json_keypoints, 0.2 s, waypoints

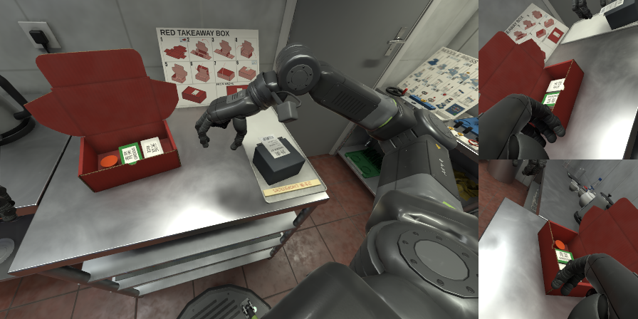R 413 -199 972, 8 11 -99, 57 81 14, 51, tips 15 14 124, 24 80 125, 6 80 125, -10 40 66, -21 39 59. L 411 199 974, 8 -11 -99, -57 81 -14, 32, tips 15 -23 124, 21 -70 125, 4 -71 125, -13 -71 121, -27 -73 109. Base. Head -33 41. Camera 135 -46 1275, 52 -41 -75, -54 -84 8
{"right": {"points": [403.7, -212.6, 1090.9, 393.1, -227.8, 967.1, 433.8, -169.9, 977.1], "thumb": [14.9, 13.7, 124.3], "index": [24.1, 80.0, 125.3], "middle": [6.2, 80.3, 125.1], "ring": [-9.8, 40.5, 65.7], "little": [-21.2, 39.2, 59.4]}, "left": {"points": [401.2, 212.8, 1092.4, 396.4, 220.2, 969.9, 426.2, 178.1, 977.3], "thumb": [14.5, -23.4, 124.1], "index": [20.7, -70.2, 124.9], "middle": [4.2, -70.6, 125.0], "ring": [-12.6, -70.6, 121.5], "little": [-27.3, -73.0, 109.0]}, "base": [0.0, 0.0, 0.000], "head": [-0.576, 0.724]}

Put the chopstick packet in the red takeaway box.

{"right": {"points": [403.8, -211.8, 1091.2, 392.7, -226.8, 967.4, 433.6, -169.4, 977.3], "thumb": [15.0, 14.3, 124.3], "index": [24.0, 80.4, 125.3], "middle": [6.1, 79.9, 125.0], "ring": [-9.8, 40.3, 64.9], "little": [-21.0, 39.3, 59.5]}, "left": {"points": [401.4, 213.4, 1092.5, 396.1, 221.2, 970.1, 425.9, 178.7, 977.3], "thumb": [14.6, -23.1, 124.2], "index": [20.7, -70.4, 124.9], "middle": [4.2, -69.9, 124.9], "little": [-27.3, -72.8, 109.0]}, "base": [11.9, 26.8, -0.106]}
